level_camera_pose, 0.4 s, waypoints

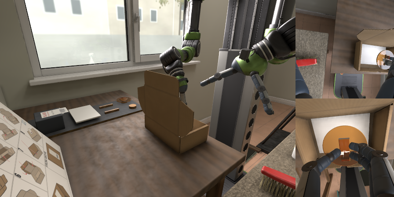R 117 290 663, -10 99 -6, -56 -1 83, 17, tips 0 -17 144, 12 17 146, -12 16 146. L 242 166 452, -48 86 -19, -57 -13 81, 126, tips 0 103 127, 12 -103 129, -12 -103 129. Base. Camera 410, -1 34 94, 100 2 0
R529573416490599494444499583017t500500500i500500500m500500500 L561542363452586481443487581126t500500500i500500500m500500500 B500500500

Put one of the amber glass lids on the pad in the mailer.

R537575402494600496444500583002t500511496i500490496m500490496
